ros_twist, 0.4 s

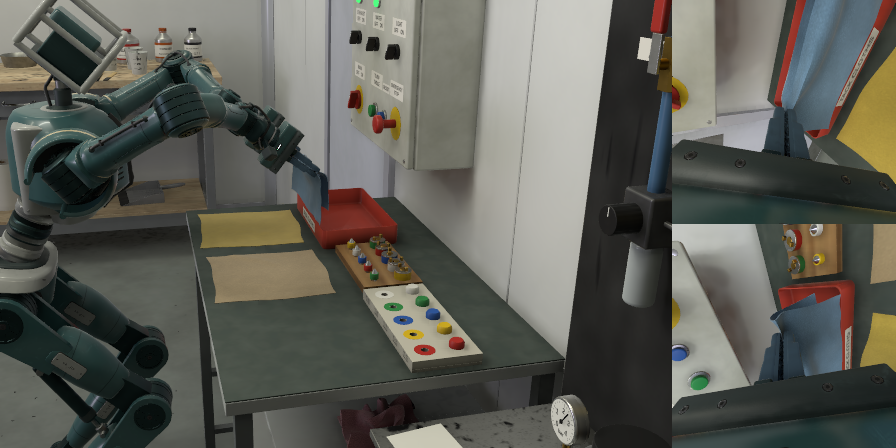R 576 -131 194, 79 0 -61, -61 -1 -79, 2. L 569 58 195, 80 0 -59, -59 -1 -80, 2. Base. Camera 197 -1794 679, 24 91 -34, 97 -25 1

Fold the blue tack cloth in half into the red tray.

right_twist: {linear: {x: 0.006, y: 0.011, z: -0.001}, angular: {x: 0.00, y: 0.00, z: 0.00}}
right_gripper: {position: 0.004}
left_twist: {linear: {x: 0.005, y: 0.012, z: 0.001}, angular: {x: 0.00, y: 0.02, z: 0.00}}
left_gripper: {position: 0.004}
cmd_vel: {linear: {x: 0.000, y: 0.000}, angular: {z: 0.000}}
